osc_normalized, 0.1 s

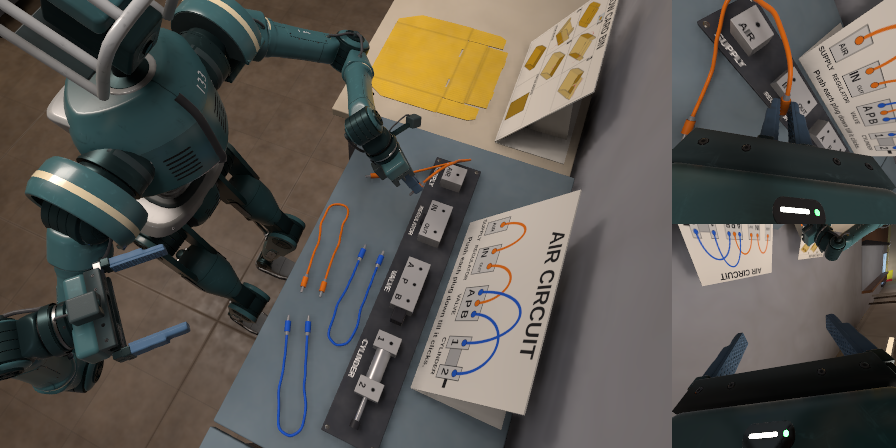R 288 -285 1266, 66 74 -13, -74 67 5, 110. L 513 181 974, 58 7 -81, 56 -75 35, 12. Base. Camera 604 -342 1836, -22 38 -90, 91 41 -5

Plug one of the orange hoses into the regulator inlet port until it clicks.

[0.000, 0.000, 0.000, 0.000, 0.000, 0.000, -1.00, 0.059, -0.011, -0.008, 0.148, -0.049, -0.005, 0.99, 0.000, 0.000, 0.000]
